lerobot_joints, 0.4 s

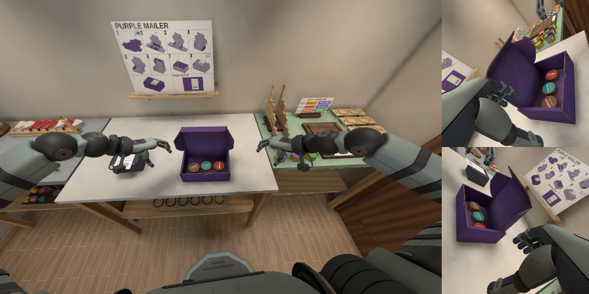R joints 126 79 62 123 42 -8 -75, 455 -225 180, 7 23 -97, 77 61 20, 68, tips 13 -1 105, 17 79 105, 3 80 105, -11 79 103. L joints 105 66 81 110 42 -16 -84, 497 180 180, 3 -25 -97, -63 75 -21, 68, tips 12 1 105, 17 -79 106, 3 -80 105, -11 -80 103. Torso joints 676. Base. Camera 132 -9 627, 66 -8 -75, -11 -99 0
{"right_j1.pos": 125.6, "right_j2.pos": 78.6, "right_j3.pos": 61.6, "right_j4.pos": 123.5, "right_j5.pos": 41.9, "right_j6.pos": -8.4, "right_j7.pos": -75.3, "right_grip.pos": 84, "right_thumb_x.pos": 12.8, "right_thumb_y.pos": -1.2, "right_thumb_z.pos": 104.8, "right_index_x.pos": 17.4, "right_index_y.pos": 79.4, "right_index_z.pos": 105.3, "right_middle_x.pos": 3.0, "right_middle_y.pos": 79.7, "right_middle_z.pos": 105.4, "right_ring_x.pos": -10.6, "right_ring_y.pos": 79.4, "right_ring_z.pos": 102.6, "left_j1.pos": 105.1, "left_j2.pos": 65.7, "left_j3.pos": 81.2, "left_j4.pos": 109.7, "left_j5.pos": 42.4, "left_j6.pos": -16.4, "left_j7.pos": -84.0, "left_grip.pos": 85, "left_thumb_x.pos": 12.2, "left_thumb_y.pos": 1.4, "left_thumb_z.pos": 104.8, "left_index_x.pos": 17.4, "left_index_y.pos": -79.4, "left_index_z.pos": 105.7, "left_middle_x.pos": 3.0, "left_middle_y.pos": -79.6, "left_middle_z.pos": 105.5, "left_ring_x.pos": -10.5, "left_ring_y.pos": -79.6, "left_ring_z.pos": 102.6, "t1.pos": 675.7, "forward.pos": 0.0, "left.pos": 0.0, "turn_left.pos": 0.0}

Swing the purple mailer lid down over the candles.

{"right_j1.pos": 121.8, "right_j2.pos": 61.9, "right_j3.pos": 63.7, "right_j4.pos": 102.7, "right_j5.pos": 32.7, "right_j6.pos": -22.1, "right_j7.pos": -66.4, "right_grip.pos": 84, "right_thumb_x.pos": 12.8, "right_thumb_y.pos": -1.2, "right_thumb_z.pos": 104.8, "right_index_x.pos": 17.4, "right_index_y.pos": 79.2, "right_index_z.pos": 105.3, "right_middle_x.pos": 3.1, "right_middle_y.pos": 79.9, "right_middle_z.pos": 105.4, "right_ring_x.pos": -10.6, "right_ring_y.pos": 79.7, "right_ring_z.pos": 102.6, "left_j1.pos": 107.5, "left_j2.pos": 53.6, "left_j3.pos": 80.1, "left_j4.pos": 81.1, "left_j5.pos": 44.0, "left_j6.pos": -37.1, "left_j7.pos": -85.3, "left_grip.pos": 85, "left_thumb_x.pos": 12.3, "left_thumb_y.pos": 1.4, "left_thumb_z.pos": 104.8, "left_index_x.pos": 17.3, "left_index_y.pos": -79.6, "left_index_z.pos": 105.6, "left_middle_x.pos": 3.1, "left_middle_y.pos": -79.8, "left_middle_z.pos": 105.5, "left_ring_x.pos": -10.5, "left_ring_y.pos": -79.9, "left_ring_z.pos": 102.5, "t1.pos": 675.7, "forward.pos": 0.1, "left.pos": 0.1, "turn_left.pos": 0.0}
